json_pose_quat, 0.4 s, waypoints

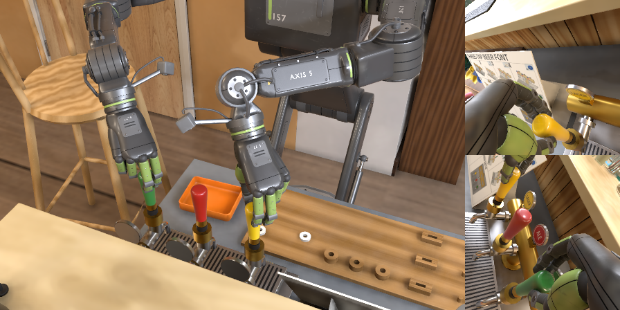R 628 -109 249, -1 0 -100, 65 76 0, 21, tips 16 29 124, 24 65 125, 5 66 125, -10 42 56, -22 42 51. L 628 112 246, 0 -1 -100, -64 -77 0, 21, tips 15 -28 124, 24 -65 125, 6 -63 125, -10 -41 57, -22 -41 51. Base. Camera 1284 384 985, -69 -33 -65, -42 91 -2
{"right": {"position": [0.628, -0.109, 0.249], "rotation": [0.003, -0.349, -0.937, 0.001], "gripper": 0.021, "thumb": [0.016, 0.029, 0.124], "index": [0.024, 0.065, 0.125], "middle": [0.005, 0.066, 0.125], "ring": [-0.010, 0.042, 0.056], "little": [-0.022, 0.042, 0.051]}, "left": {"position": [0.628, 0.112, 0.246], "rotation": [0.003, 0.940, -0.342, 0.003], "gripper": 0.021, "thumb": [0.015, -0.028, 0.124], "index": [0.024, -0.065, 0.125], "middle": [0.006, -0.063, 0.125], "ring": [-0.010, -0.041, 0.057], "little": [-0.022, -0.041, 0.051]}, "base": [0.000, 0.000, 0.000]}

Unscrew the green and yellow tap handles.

{"right": {"rotation": [0.004, -0.219, -0.976, 0.000], "gripper": 0.024, "thumb": [0.016, 0.027, 0.124], "index": [0.024, 0.067, 0.125], "middle": [0.005, 0.069, 0.125], "ring": [-0.010, 0.042, 0.057], "little": [-0.021, 0.041, 0.052]}, "left": {"position": [0.629, 0.111, 0.247], "rotation": [0.002, 0.977, -0.213, 0.003], "gripper": 0.024, "thumb": [0.015, -0.026, 0.124], "index": [0.024, -0.068, 0.125], "middle": [0.006, -0.065, 0.125], "little": [-0.022, -0.040, 0.052]}}
